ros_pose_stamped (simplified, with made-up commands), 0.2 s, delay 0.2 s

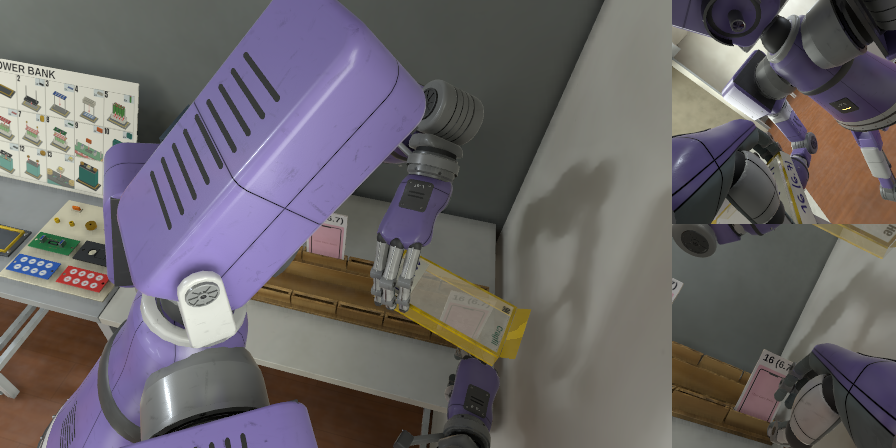R 438 -17 114, 32 56 -76, 58 52 63, 23, tips 15 28 124, 23 66 125, 6 66 125, -10 40 66. L 311 36 356, 1 -26 -97, 74 65 -17, 90, tips 13 9 124, 21 -95 125, 5 -96 125, -13 -97 121. Base. Camera 90 -294 857, 24 64 -72, 95 -31 5
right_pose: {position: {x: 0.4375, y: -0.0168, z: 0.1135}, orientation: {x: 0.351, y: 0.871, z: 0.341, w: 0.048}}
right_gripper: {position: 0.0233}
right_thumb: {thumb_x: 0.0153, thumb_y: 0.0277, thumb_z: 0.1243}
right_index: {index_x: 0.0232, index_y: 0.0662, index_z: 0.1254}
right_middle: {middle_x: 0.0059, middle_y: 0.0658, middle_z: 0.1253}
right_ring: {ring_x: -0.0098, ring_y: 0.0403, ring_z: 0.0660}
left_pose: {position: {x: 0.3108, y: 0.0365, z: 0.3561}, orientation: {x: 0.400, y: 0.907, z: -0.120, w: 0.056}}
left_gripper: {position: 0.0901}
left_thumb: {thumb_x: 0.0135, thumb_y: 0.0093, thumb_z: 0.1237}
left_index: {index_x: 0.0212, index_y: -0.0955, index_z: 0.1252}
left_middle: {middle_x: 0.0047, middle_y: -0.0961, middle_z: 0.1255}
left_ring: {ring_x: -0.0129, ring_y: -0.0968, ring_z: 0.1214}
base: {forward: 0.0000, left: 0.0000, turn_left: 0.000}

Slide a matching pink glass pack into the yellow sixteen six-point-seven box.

right_pose: {position: {x: 0.4367, y: -0.0166, z: 0.1139}, orientation: {x: 0.351, y: 0.871, z: 0.341, w: 0.048}}
right_gripper: {position: 0.0234}
right_thumb: {thumb_x: 0.0154, thumb_y: 0.0278, thumb_z: 0.1243}
right_middle: {middle_x: 0.0059, middle_y: 0.0657, middle_z: 0.1253}
right_ring: {ring_x: -0.0098, ring_y: 0.0404, ring_z: 0.0656}
left_pose: {position: {x: 0.3100, y: 0.0368, z: 0.3562}, orientation: {x: 0.400, y: 0.907, z: -0.119, w: 0.057}}
left_gripper: {position: 0.0751}
left_thumb: {thumb_x: 0.0132, thumb_y: -0.0346, thumb_z: 0.1257}
left_index: {index_x: 0.0209, index_y: -0.0679, index_z: 0.1245}
left_middle: {middle_x: 0.0043, middle_y: -0.0793, middle_z: 0.1244}
left_ring: {ring_x: -0.0129, ring_y: -0.0905, ring_z: 0.1218}
base: {forward: -0.0279, left: 0.0033, turn_left: 0.104}
